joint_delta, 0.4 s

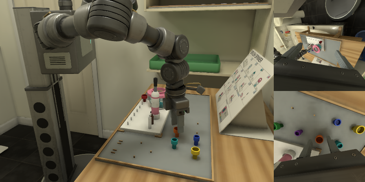R joints 106 48 -127 97 -60 5 -56, 541 -396 55, 9 2 -100, 25 -97 0, 48. L joints 160 -17 146 140 71 34 157, 340 136 331, -6 -59 -80, 51 67 -53, 110. Torso joints 691. Base. Camera 420 -1072 440, -3 94 -35, 100 3 -2

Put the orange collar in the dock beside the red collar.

R458507540489487477487500 L501501499500500501500500 B500500500
